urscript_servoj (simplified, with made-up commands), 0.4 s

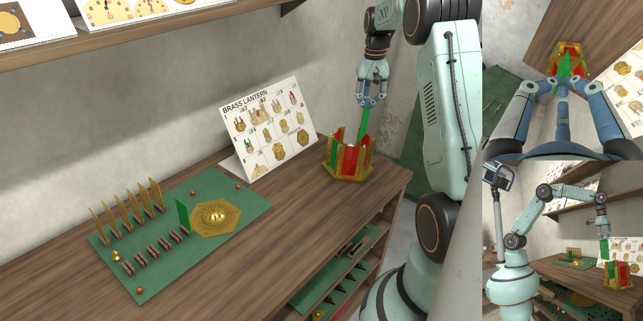R joints 47 32 75 2 70 -54, 392 -420 1109, -2 -1 -100, 99 11 -2, 0, tips 0 -8 146, 5 4 146, -6 4 146. Torso joints 312. Base. Camera -53 526 1587, 61 -55 -57, -69 -72 -5
servoj([0.8195, 0.5532, 1.3138, 0.0425, 1.2196, -0.9468])
rq_move(255)
set_thumb([0.000, -0.008, 0.146])
set_index([0.005, 0.004, 0.146])
set_middle([-0.006, 0.004, 0.146])
set_torso([0.312])
set_base([0.000, 0.000, 0.0000])

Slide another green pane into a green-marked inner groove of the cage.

servoj([0.8690, 0.6417, 1.2291, 0.0371, 1.2125, -0.9181])
rq_move(217)
set_thumb([0.000, 0.013, 0.133])
set_index([-0.018, -0.011, 0.126])
set_middle([0.019, -0.012, 0.126])
set_base([0.000, 0.000, 0.0003])
